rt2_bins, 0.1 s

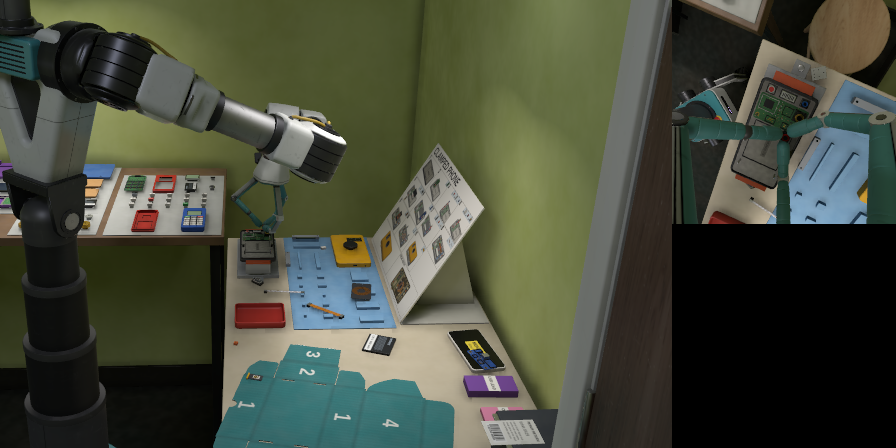R 527 -103 849, -7 11 -99, 54 -83 -13, 9, tips 0 -9 166, 11 5 167, -11 5 167. Base. Camera -912 -1261 1677, 77 50 -39, 56 -82 4

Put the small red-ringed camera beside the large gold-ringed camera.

0 129 130 124 129 127 130 255 128 128 128 128 128 128 128 128 128 128 128 128
